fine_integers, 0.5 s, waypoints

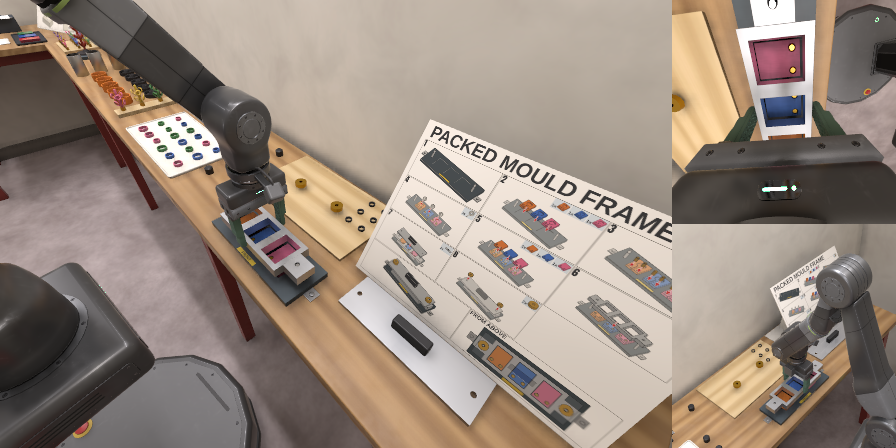R 432 -107 61, 0 0 -100, -99 14 0, 78. Camera 193 -479 482, 57 44 -69, 63 -78 2
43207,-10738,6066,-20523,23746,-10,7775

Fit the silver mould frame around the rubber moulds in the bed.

43277,-10688,5257,-20520,23748,-10,6771
